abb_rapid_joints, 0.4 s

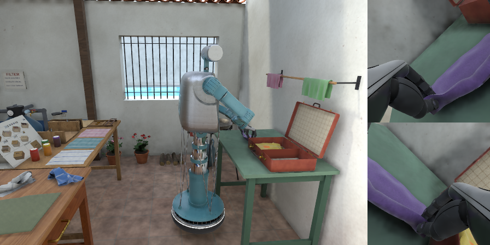R joints 54 6 -101 83 2 -77 100, 445 34 55, 18 0 -98, 98 1 18, 2, tips 16 34 125, 21 50 125, 5 52 125. L joints 23 46 -60 106 -7 -54 75, 444 226 54, 18 0 -98, -98 -1 -18, 1, tips 14 -38 123, 18 -54 125, 3 -54 124. Torso joints 402. Base. Camera -260 -1624 682, 8 96 -27, 100 -8 0
T_ROB_R: MoveAbsJ [54.2,5.8,-101.0,83.2,2.3,-76.6,100.3], vmax, fine, tool0;
T_ROB_R: g_MoveTo 2.2;
T_ROB_R: Set_thumb [15.5,33.9,125.0];
T_ROB_R: Set_index [20.5,50.4,125.1];
T_ROB_R: Set_middle [4.6,51.8,125.4];
T_ROB_L: MoveAbsJ [23.0,46.4,-60.4,106.1,-6.7,-54.3,74.6], vmax, fine, tool0;
T_ROB_L: g_MoveTo 1.2;
T_ROB_L: Set_thumb [14.2,-37.7,123.4];
T_ROB_L: Set_index [18.0,-54.3,124.9];
T_ROB_L: Set_middle [3.4,-53.6,124.4];
Set_torso [401.8];
Set_base [0.0,0.0,0.0];

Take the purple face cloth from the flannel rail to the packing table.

T_ROB_R: MoveAbsJ [50.6,5.9,-103.5,85.8,-1.4,-79.8,103.5], vmax, fine, tool0;
T_ROB_R: g_MoveTo 0.0;
T_ROB_R: Set_thumb [18.5,64.6,111.9];
T_ROB_R: Set_index [19.2,33.3,117.0];
T_ROB_R: Set_middle [4.8,41.6,120.4];
T_ROB_L: MoveAbsJ [17.1,47.5,-60.6,108.5,-13.3,-54.5,78.8], vmax, fine, tool0;
T_ROB_L: g_MoveTo 0.0;
T_ROB_L: Set_thumb [18.7,-62.8,112.3];
T_ROB_L: Set_index [19.5,-36.7,117.0];
T_ROB_L: Set_middle [4.9,-46.5,121.2];
Set_base [-0.1,-0.1,0.0];
